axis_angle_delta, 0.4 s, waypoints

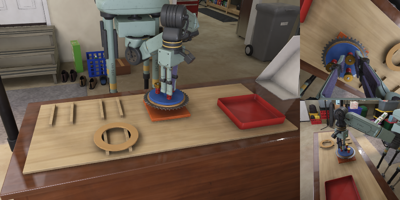R 779 5 123, 0 0 -100, 57 -82 0, 25. Base. Camera 1520 -257 520, -84 21 -50, 24 97 1

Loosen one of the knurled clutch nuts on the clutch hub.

position: -0.1 0.0 0.0; rotation: -0.01 0.00 1.00 56.8; gripper: 1.6
base: 0.0 0.0 0.0
